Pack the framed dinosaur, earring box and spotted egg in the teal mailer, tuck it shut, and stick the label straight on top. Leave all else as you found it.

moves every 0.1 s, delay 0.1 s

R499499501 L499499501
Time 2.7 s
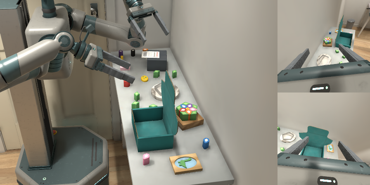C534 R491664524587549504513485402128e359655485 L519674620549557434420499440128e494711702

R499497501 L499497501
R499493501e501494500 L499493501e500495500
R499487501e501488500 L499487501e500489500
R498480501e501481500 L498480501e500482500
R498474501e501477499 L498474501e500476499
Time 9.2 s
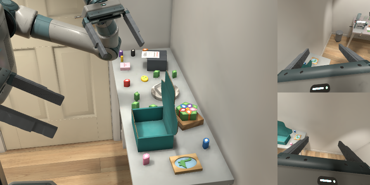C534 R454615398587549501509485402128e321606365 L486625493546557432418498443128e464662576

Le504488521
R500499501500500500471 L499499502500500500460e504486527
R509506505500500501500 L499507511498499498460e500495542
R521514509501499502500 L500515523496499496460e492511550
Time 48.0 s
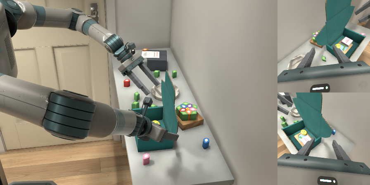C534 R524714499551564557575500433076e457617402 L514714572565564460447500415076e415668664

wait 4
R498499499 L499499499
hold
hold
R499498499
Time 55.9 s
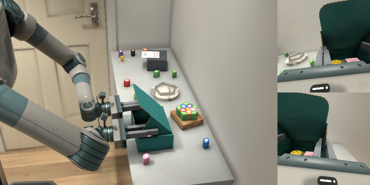C534 R515722513599497512512502401016e459677435 L510722555599497516516499401002e416709624

R449496490501500501500e464540470
R452491487505502504514e464536469
R466486483510503508500
R482481481514504512500
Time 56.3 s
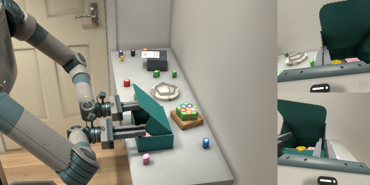C534 R502722510599500512512504401027e450687427 L510722556599497516516499401002e417709624

R492479480517505515500
R496479481518505516500
R498478482518505517500
R500478484517505517500
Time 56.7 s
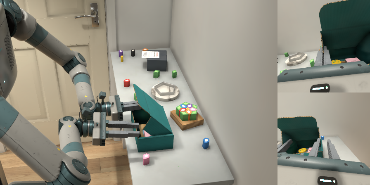C534 R497715504599514508505522403030e446687418 L510722556599497516516499401002e417709624

R502477487517505517500
R504477490517505517500
R506476492518506516500
R508476495518506516500
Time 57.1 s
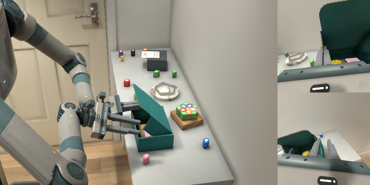C534 R498708499595532507493541409030e445683411 L510722556599497516516499401002e417709624

R509476497518505517500
R511475500518505517500
R512474502518505517500e510476494
R513475505517505517500
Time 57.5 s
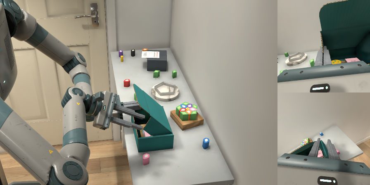C534 R501701498587548509478556420030e447677408 L510722556599497517516499401002e417709624

R513476508517505517500
R512477511517505517500
R510478515518505517500
R508481519518505517500
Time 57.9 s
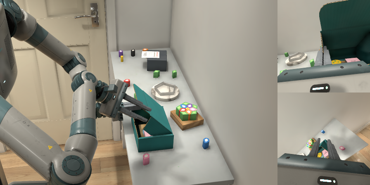C534 R506693500577562515462565434030e450670407 L510722556599497517517499401002e417709624

R506484524518505517500
R504486530518505517500
R502489534518505517500
R499493540518505517500
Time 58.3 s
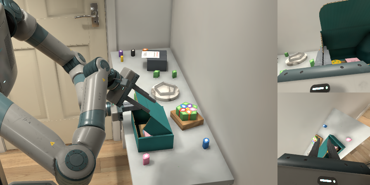C534 R509688507565572525445567451030e454668411 L510722556599497517517499401002e417709624

R496496545518505517500
R494499550518505517500
R492500553518505517500
R491501554518505517500
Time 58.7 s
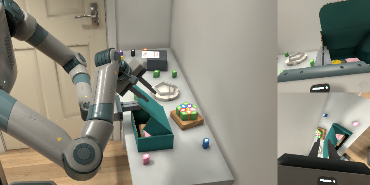C534 R508686521552577537429563468030e458670421 L510722556599497517516499401002e417709624

R490502555517505516500
R487505546515504514500
R483510531510503509500
R482514515506502506511
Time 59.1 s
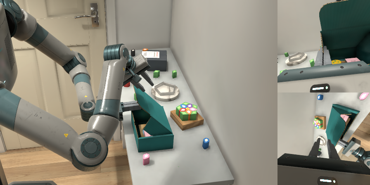C534 R506687539540578549417553484030e459676434 L510722556599497516516499401002e417709624

R484516505502501505500
R489517501501500505521
R494520500500499506500
R497524500499499507508
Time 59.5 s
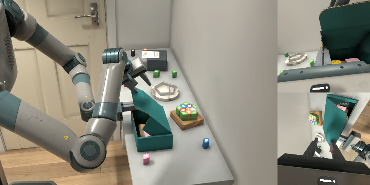C534 R501692543535578552413548488051e457680436 L510722555599496516516498401002e416709624

R501528500499500507500
R502530500499500506500
R503530500499500506500
R505527500499500505500
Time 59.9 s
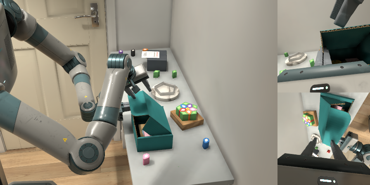C534 R501700543529580552410541487059e456683436 L510722556599497516516498401002e416709624

R508523501498500505500
R509517501498500504500
R507511500
hold
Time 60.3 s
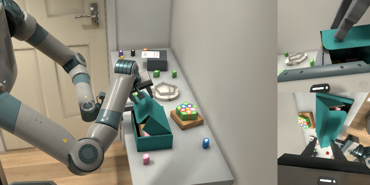C534 R503707543523583551407535487059e455685437 L510722556599496516516498401002e416709624

hold
R500500499
hold
hold
R494495499500500498500
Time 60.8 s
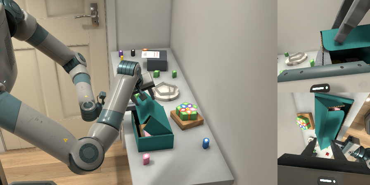C534 R504709543523583551407534486060e455685438 L510722556599497517517499401002e417709624

R489490498501500497500
R486487497501500497500
R488488498501500497500 L498499499500500500512
R492492498
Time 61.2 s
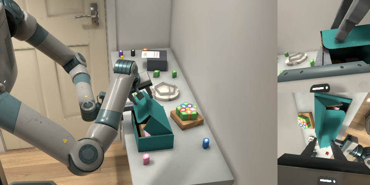C534 R501707543524582551408536486059e455685437 L510722556599497517517499401002e417709623

hold
R497498500
L498499500
L488498498
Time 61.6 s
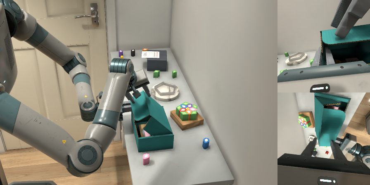C534 R500705542526582551408537487059e455685436 L510722556599497517517499401014e416709623

L474498496
L458498494
L449498495500501500500
L456497505500503504500
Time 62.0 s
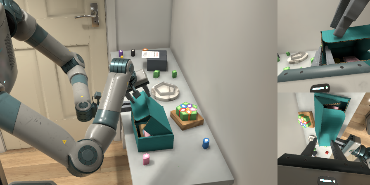C534 R499705542526582551408537487059e455685436 L503722555599498516516499401014e413711624

L471498515500506509500e487487534
L493499519500509514500
L509501516500511517500
L520503509500511519500
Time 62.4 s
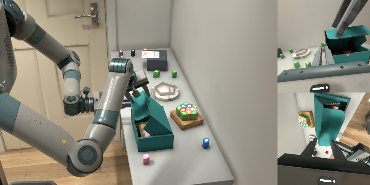C534 R499705543526582551408537487059e455685436 L492722558599506511511500401014e408709633

L523504504500511519500
L521506501500510517500
L517508500499509514500
L511511500
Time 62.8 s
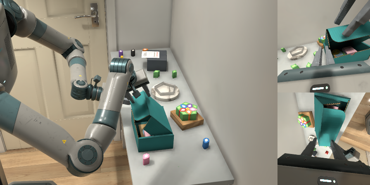C534 R499705543525582551408537487060e455685436 L499723560596526499498501400014e413698642

L505512500500503505500
L501509500
L499505500
hold
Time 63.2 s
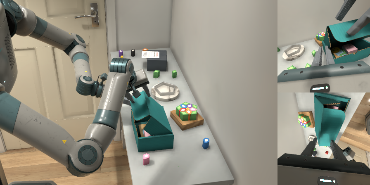C534 R499705543526582551408537487059e455685436 L502727560594534494494500400014e414695645

hold
R504506501499500502500
R507512502499500505493
R509517503499500508500
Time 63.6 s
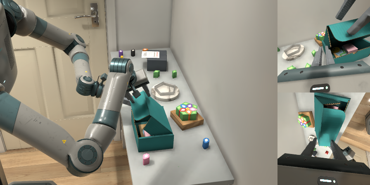C534 R500705543525582551408537486059e455684436 L502727560594534494493500400014e414695645

R509519502499501509494
R506519501499501508500
R504519500499500506500
R501517499500500502500
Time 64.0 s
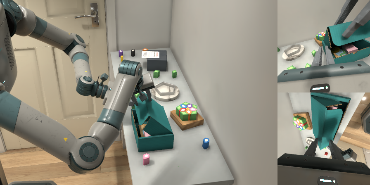C534 R502711544517585550405528486047e455684439 L502727560594534494493500400014e414695645

R498515499500500498500
R496514498500500495500
R495515498500500494500
R495516499501500494500
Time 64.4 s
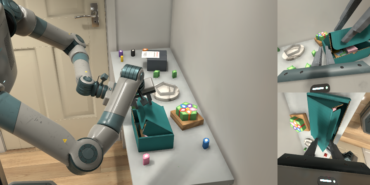C534 R502715544517585550405527486048e454687439 L502727560594534494493500400014e414695645

R495516499501501494500
R495516498501501494500
R495514498500500494500
R496511499500500496500
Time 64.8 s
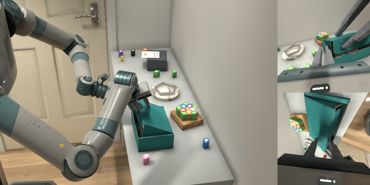C534 R500720543523583551407534487048e450691436 L502727560594534494493500400014e414695645

R497506499500500499532
R492505498500500503500
R486505497499500506500
R485505497499500507500
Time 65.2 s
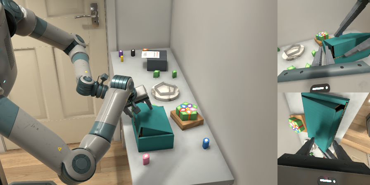C534 R499723543525582551408537487080e448693435 L502727560594534494493500400014e414695645

R489505498499500506500
R493508499
R495512499
R495515499
